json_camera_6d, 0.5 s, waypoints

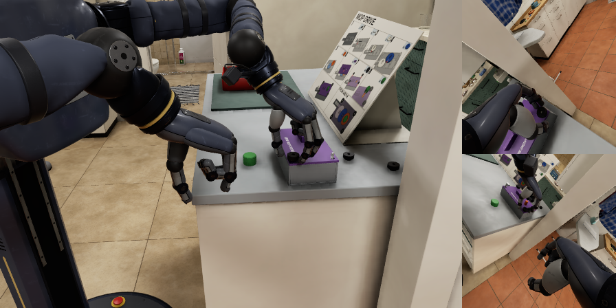R -35 49 528, 4 89 45, 90 -23 36, 27, tips 15 17 124, 15 75 125, 6 43 74, -10 41 66, -21 39 59. L 122 -3 740, 4 89 45, -89 -18 43, 33, tips 14 -23 124, 24 -70 126, 7 -71 125, -10 -41 65, -22 -40 59. Base. Camera 1286, -4 -89 -45
{"right": {"position": [-0.035, 0.049, 0.528], "rotation": [-0.425, -0.388, 0.818, 0.904, -0.226, 0.362], "gripper": 0.027, "thumb": [0.015, 0.017, 0.124], "index": [0.015, 0.075, 0.125], "middle": [0.006, 0.043, 0.074], "ring": [-0.010, 0.041, 0.066], "little": [-0.021, 0.039, 0.059]}, "left": {"position": [0.122, -0.003, 0.740], "rotation": [-0.459, 0.411, -0.788, -0.888, -0.176, 0.425], "gripper": 0.033, "thumb": [0.014, -0.023, 0.124], "index": [0.024, -0.070, 0.126], "middle": [0.007, -0.071, 0.125], "ring": [-0.010, -0.041, 0.065], "little": [-0.022, -0.040, 0.059]}, "base": [0.000, 0.000, 0.000]}

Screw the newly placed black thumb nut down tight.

{"right": {"position": [-0.035, 0.050, 0.528], "rotation": [-0.425, -0.389, 0.817, 0.904, -0.227, 0.362], "gripper": 0.027, "thumb": [0.015, 0.018, 0.124], "index": [0.015, 0.075, 0.125], "middle": [0.006, 0.043, 0.073], "ring": [-0.010, 0.041, 0.066], "little": [-0.021, 0.038, 0.059]}, "left": {"position": [0.123, -0.002, 0.738], "rotation": [-0.013, 0.451, -0.892, -0.999, 0.030, 0.030], "gripper": 0.033, "thumb": [0.015, -0.022, 0.124], "index": [0.024, -0.070, 0.126], "middle": [0.007, -0.071, 0.125], "ring": [-0.010, -0.041, 0.066], "little": [-0.021, -0.039, 0.060]}, "base": [0.000, 0.000, 0.000]}
